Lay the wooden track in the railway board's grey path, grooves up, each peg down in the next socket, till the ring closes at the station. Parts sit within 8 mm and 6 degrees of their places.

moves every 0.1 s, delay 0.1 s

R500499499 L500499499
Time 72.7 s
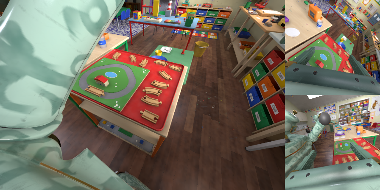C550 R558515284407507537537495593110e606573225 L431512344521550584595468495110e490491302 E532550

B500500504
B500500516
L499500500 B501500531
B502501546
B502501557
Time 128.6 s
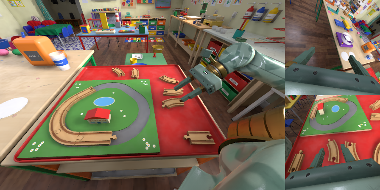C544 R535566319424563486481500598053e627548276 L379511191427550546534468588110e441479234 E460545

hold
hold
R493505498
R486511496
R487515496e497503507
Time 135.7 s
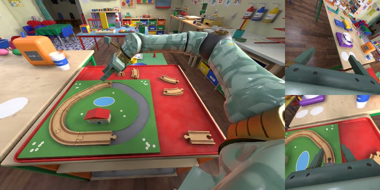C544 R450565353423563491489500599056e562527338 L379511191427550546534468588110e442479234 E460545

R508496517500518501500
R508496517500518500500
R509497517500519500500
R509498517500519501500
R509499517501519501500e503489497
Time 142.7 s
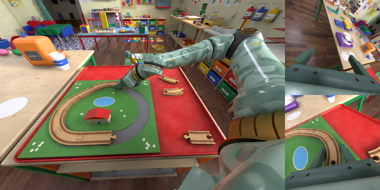C544 R468574347425560529536500593053e580525333 L379511191427550546534468588110e442479234 E460545

R500489500
R500479502
R501471505
R501466511
R502464519
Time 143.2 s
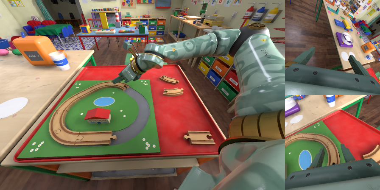C544 R468564348425560529536500593053e581522332 L379511191427550546534468588110e442479234 E460545

R503470526
R503479530
R502488527
R502495520
R501498512
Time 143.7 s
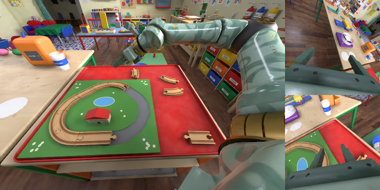C544 R469553362425560528535500594053e581518331 L379511191427550546534468588110e442479234 E460545

hold
hold
R501500499
hold
B500501497
B499505488
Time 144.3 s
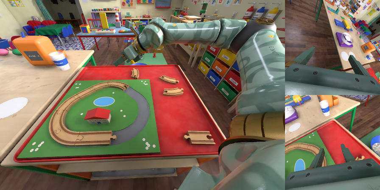C544 R469553364425560529536500593053e581519331 L379511191427550546534468588110e442479234 E460545

B497511476
B496517463
B496521452
B495525442
B495529434
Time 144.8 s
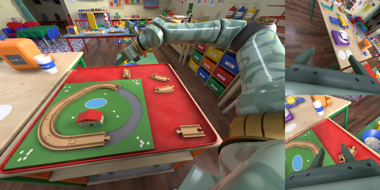C544 R469552364425560529536500593053e581519331 L379511191427550546534468588110e442479234 E460545

B494532429
B494534425
B494534425
B495533425
B495532429
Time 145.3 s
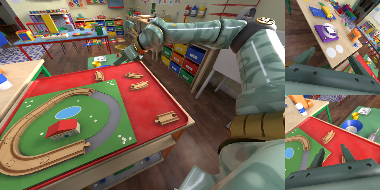C544 R469553364425560529536500593053e581519331 L379511191427550546534468588110e441479234 E460545

B495529435
B495525442
B495521452
B496517463
B498511475
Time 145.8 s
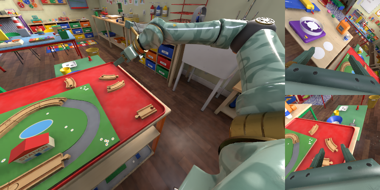C544 R469553364425560529536500593053e581519331 L379511191427550546534468588110e441479234 E460545

B499505488
hold
hold
hold
hold
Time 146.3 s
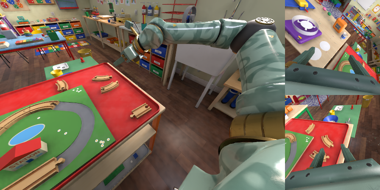C544 R469553364425560529536500593053e581519331 L379511191427550546534468588110e442479234 E460545

hold
E512500
E537499
E570497
E601496
E622495
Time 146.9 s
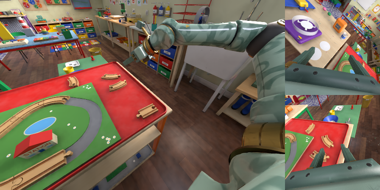C544 R487553367429560538547500588053e593519320 L375511207433550555545468583110e442479241 E467544

E627495
E615495
E588496
E553498
hold
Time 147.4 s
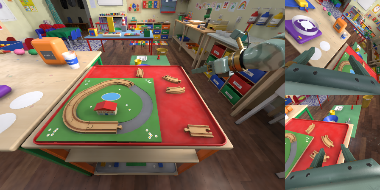C543 R568553348465560572590500544053e627519248 L384512282478550584585468542110e459479271 E502543

hold
hold
hold
hold
hold
R497499494500497500500
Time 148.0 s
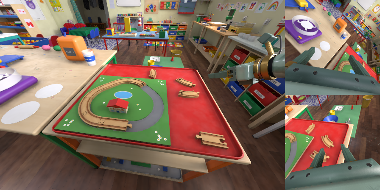C543 R578553341471560575593500536053e628519236 L389512292485550585588468534110e462479274 E507543

R495499487500494500500
R492499478500490500500e508512486
R489499471499486500500
R488500467499483500500
R487500464500482500500
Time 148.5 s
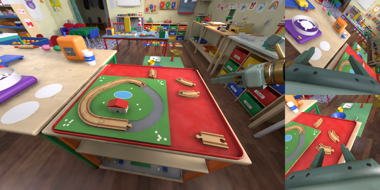C543 R574553330459560568585500552053e631523231 L389512292485550585588468534110e462479274 E507543

R486502463500482500500
R486503463499481500500
R486504462499481500500
R487505462499482500500
R487507462499481499500
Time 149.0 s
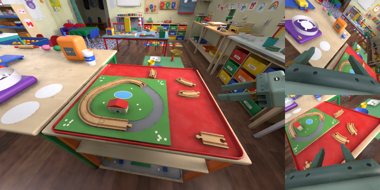C543 R566555311439561550563500577053e634529220 L389512292485550585588468534110e462479274 E507543

R487509462499481499500
R487510462499482500500
R488513462499482500500
R489516465499482500500
R491517469499484500500
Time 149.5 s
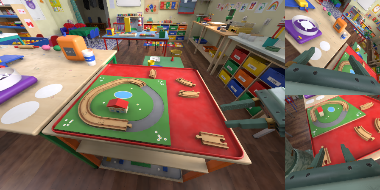C543 R560561291426562527534500594053e635534213 L389512292485550585588468534110e462479274 E507543

R493516476500488499500
R495513484500493499500
R498507492499496500500
hold
R500500500500500500500
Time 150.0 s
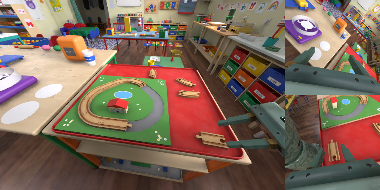C543 R557567282423562515519500598053e635536210 L389512292485550585588468534110e462479274 E507543

hold
hold
R494505500
R488511500500501500500
R490515500
R495516499
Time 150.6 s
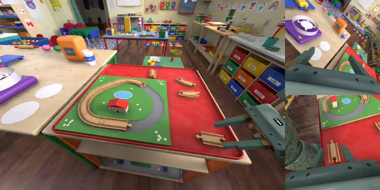C543 R554570282423562515520500598053e635536212 L389512292485550585588468534110e462479274 E507543

R498513499
R499510499
R500506500
hold
hold
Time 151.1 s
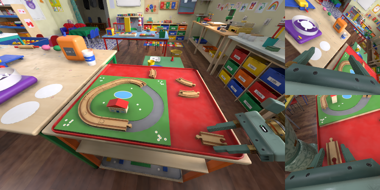C543 R553576282423562515520500598053e635537213 L389512292485550585589468534110e462479274 E507543

R500499499500501500460
R500499499500501500460
R500499500501500499460
R500499500501500499490
R499498500500500500490
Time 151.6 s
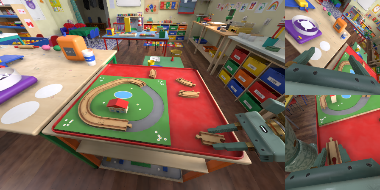C543 R553576282424563516521500598039e635537213 L389512292485550585588468534110e462479274 E507543

R498491501500500501490
R496482505500502500500e500493506
R488476514500505500500e499486516
R479473524500508500500
R473476533500511500500
